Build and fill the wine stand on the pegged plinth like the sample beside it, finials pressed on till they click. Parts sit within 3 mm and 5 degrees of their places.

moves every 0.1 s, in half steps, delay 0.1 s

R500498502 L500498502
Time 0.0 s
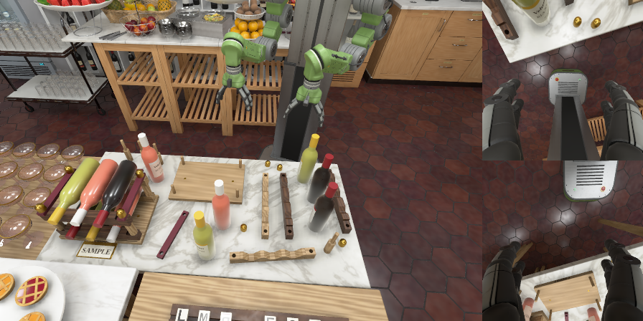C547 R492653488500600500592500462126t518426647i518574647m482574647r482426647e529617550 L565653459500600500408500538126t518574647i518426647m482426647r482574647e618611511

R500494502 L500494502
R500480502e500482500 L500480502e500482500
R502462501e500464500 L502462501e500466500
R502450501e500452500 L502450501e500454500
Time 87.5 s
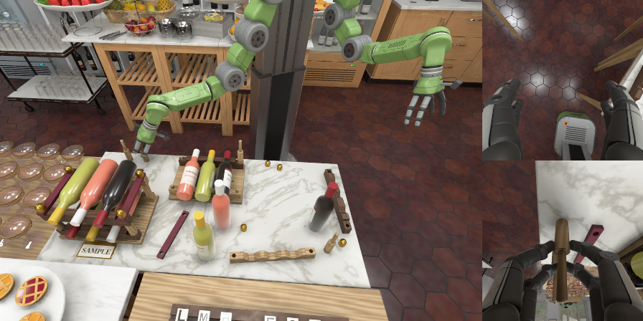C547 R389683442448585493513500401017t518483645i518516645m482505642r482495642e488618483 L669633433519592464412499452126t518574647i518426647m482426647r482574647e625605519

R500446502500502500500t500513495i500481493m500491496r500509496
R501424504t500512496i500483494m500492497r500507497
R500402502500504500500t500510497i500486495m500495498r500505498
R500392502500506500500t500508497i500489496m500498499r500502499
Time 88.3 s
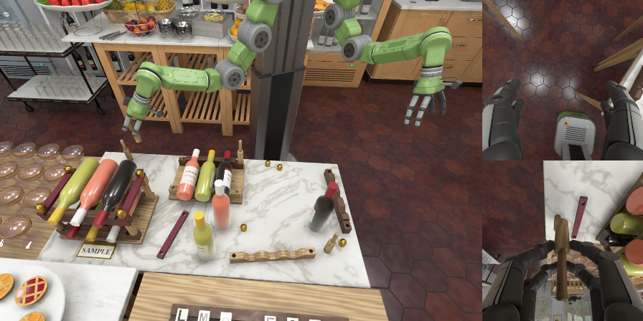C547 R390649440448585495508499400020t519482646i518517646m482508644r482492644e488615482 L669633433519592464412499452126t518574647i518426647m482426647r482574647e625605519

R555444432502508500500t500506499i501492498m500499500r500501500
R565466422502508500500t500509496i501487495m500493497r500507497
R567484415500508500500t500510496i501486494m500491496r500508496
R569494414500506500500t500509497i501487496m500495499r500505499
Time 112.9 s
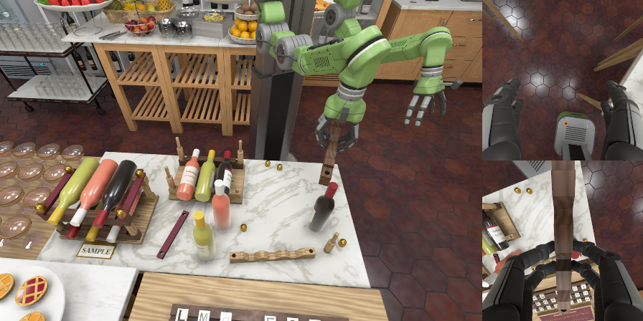C547 R560612377501600499592499462017t518485645i518518645m482518645r482485644e541578447 L669633433518592464412499452126t518574647i518426647m482426647r482574647e625605519

R389492470500532502500
R389494470500532500500
R390492472498532500500
R388496481498532500500
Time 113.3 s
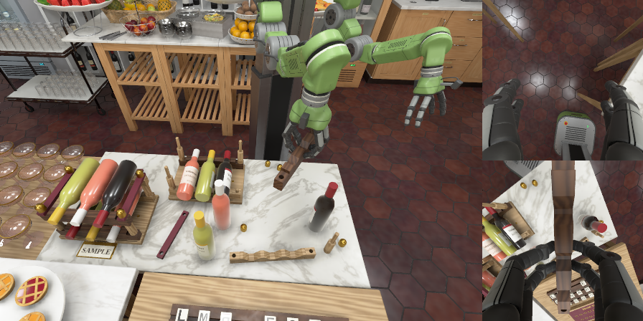C547 R537612370501600500582499442017t518485645i518518645m482518645r482485644e531577442 L669633433518592464412499452126t518574647i518426647m482426647r482574647e625605519

R387500494500534502500
R390506515500534502500
R396512537499532502500
R408520561498532500500
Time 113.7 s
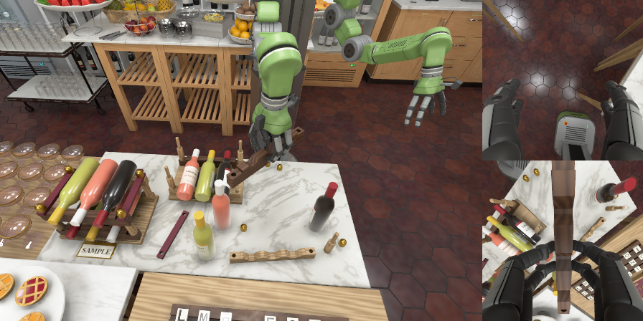C547 R514613369500600500565500424017t518485645i518518645m482518645r482485644e520577441 L669633433518592464412499452126t518574647i518426647m482426647r482574647e625605519

R420522576500532500500
R431526588500532500500
R437528592500532502500
R439532594502532501500
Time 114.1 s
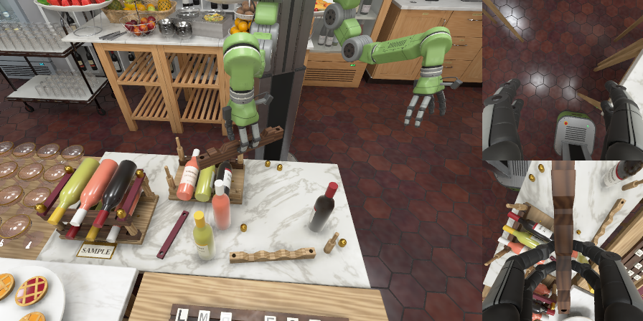C547 R498618385501600499547498412017t518485645i518518645m482518645r482485644e513583453 L669633433518592464412499452126t518574647i518426647m482426647r482574647e625605519

R441532593502532501500
R442532595502530500500
R442532595502528500500
R442532595502528500500
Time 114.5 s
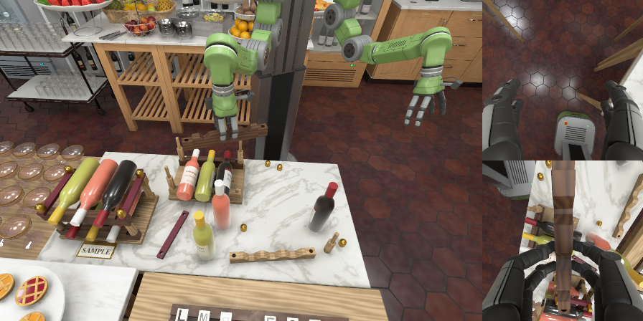C547 R485625403500600499526499403017t518485645i518518645m482518645r482485644e511590469 L669633433518592464412499452126t518574647i518426647m482426647r482574647e625605519

R441534593502528501500
R443542591502526501500
R447552584502524501500
R459558566500520500500
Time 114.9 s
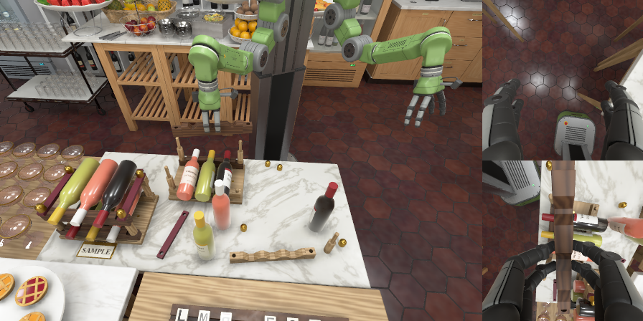C547 R474631420500600499509499400017t518485645i518518645m482518645r482485644e511597482 L669633433518592464412499452126t518574647i518426647m482426647r482574647e625605519

R471556547500516500500t501527485
R484546527500512502500
R491534515502508501500
R498520507
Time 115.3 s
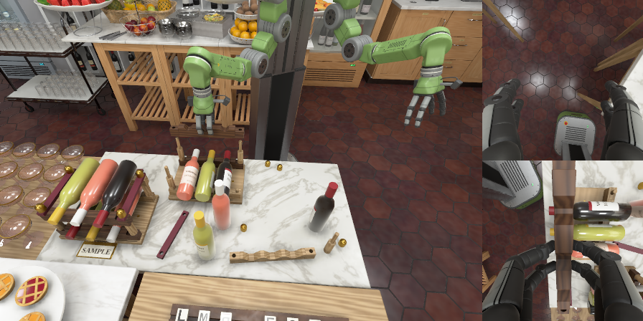C547 R467644430500600499496499400017t519485645i518518645m482518645r482485644e512606488 L669633433518592464412499452126t518574647i518426647m482426647r482574647e625605519

Re512454514
Re512452514
Re512452514
Re512452514
Re512452514
R502498501
Re512454514
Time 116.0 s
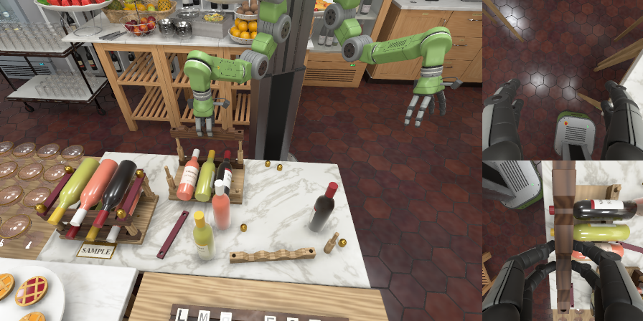C547 R467646430500600500495500400017t519485645i518518645m482518645r482485644e512608488 L669633433518592464412499452126t518574647i518426647m482426647r482574647e625605519

R503498503
hold
hold
R500498502
R500500502
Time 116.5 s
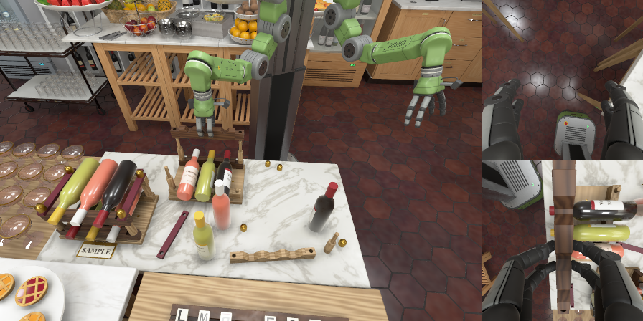C547 R467646430500600500495500400017t519485645i518518645m482518645r482485644e512608488 L669633433518592464412499452126t518574647i518426647m482426647r482574647e625605519

R501506504498502500500
R503508503
R503506503e502500501
R500504502e502496500
